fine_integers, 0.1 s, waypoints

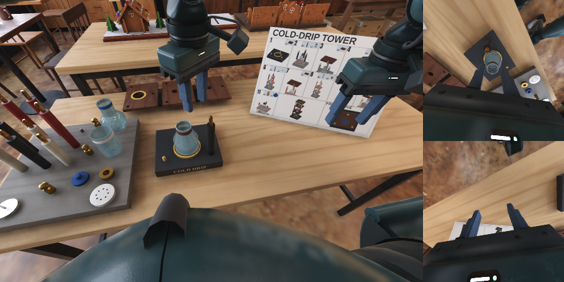R 328 -360 922, -1 0 -100, 20 98 0, 58. L 421 -39 946, 1 0 -100, -65 76 -1, 36. Base. Head -11 49. Camera 106 -15 1173, 64 -12 -76, -19 -98 0
32756,-35985,92245,-3082,-31171,63,5833,42113,-3918,94584,-10927,29341,-35,3614,0,0,0,-1904,8583

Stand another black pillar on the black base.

32714,-35886,92243,-3077,-31186,111,5833,42966,5732,95460,-10838,29427,56,4214,49,-8,2,-1866,8548
